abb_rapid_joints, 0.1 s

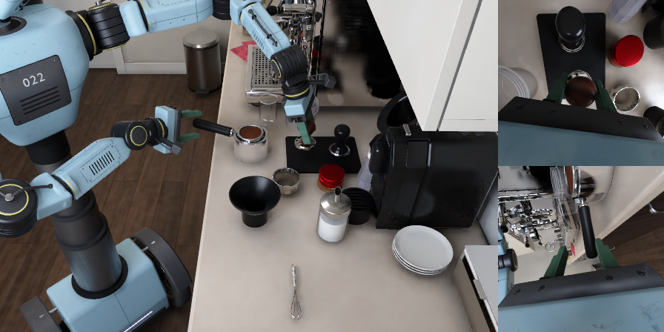R joints 61 -6 -94 96 -141 25 -74, 246 317 1003, -5 93 -35, 16 -34 -93, 52. L joints 109 74 -122 93 81 -64 51, 475 519 991, 28 14 -95, 49 -87 1, 48. Torso joints 335. Camera 1063 -236 1721, -55 50 -67, 68 73 -2
T_ROB_R: MoveAbsJ [61.3,-6.4,-94.1,96.0,-140.7,25.0,-74.1], vmax, fine, tool0;
T_ROB_R: g_MoveTo 51.9;
T_ROB_L: MoveAbsJ [109.3,74.3,-122.0,92.6,80.8,-63.7,50.6], vmax, fine, tool0;
T_ROB_L: g_MoveTo 47.5;
Set_torso [335.2];

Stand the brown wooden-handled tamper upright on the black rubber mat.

T_ROB_L: MoveAbsJ [108.5,74.1,-122.1,92.4,80.5,-62.8,50.8], vmax, fine, tool0;
T_ROB_L: g_MoveTo 37.5;
